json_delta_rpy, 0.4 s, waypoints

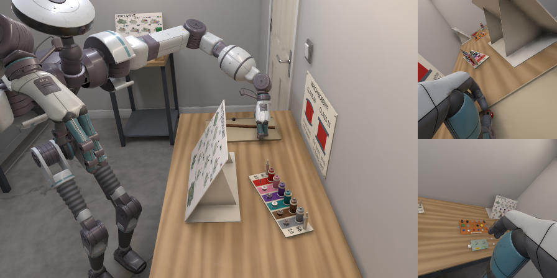R 637 -291 1269, 0 0 -100, 100 0 0, 119, tips 21 -14 152, 30 130 154, 6 130 155. L 547 606 814, 4 -4 -100, -65 76 -6, 3, tips 24 -40 133, 27 -74 134, 9 -54 89. Base. Camera 1231 -547 1643, -56 64 -53, 77 64 -4

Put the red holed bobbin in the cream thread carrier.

{"right": {"position": {"x": 0.0, "y": -0.1, "z": 0.0}, "rotation": {"roll": -0.3, "pitch": 0.1, "yaw": 0.0}, "index": {"index_x": 0.0, "index_y": -0.1, "index_z": 0.0}, "middle": {"middle_x": 0.0, "middle_y": -0.1, "middle_z": 0.0}}, "left": {"position": {"x": 23.6, "y": -38.7, "z": 37.8}, "rotation": {"roll": 0.0, "pitch": -0.1, "yaw": 0.0}, "grip": 0.00, "thumb": {"thumb_x": -0.5, "thumb_y": -2.6, "thumb_z": 0.2}, "index": {"index_x": 0.4, "index_y": 1.8, "index_z": -0.4}, "middle": {"middle_x": 0.0, "middle_y": 0.0, "middle_z": -5.4}}, "base": {"forward": 0.1, "left": 0.1, "turn_left": 0.0}}
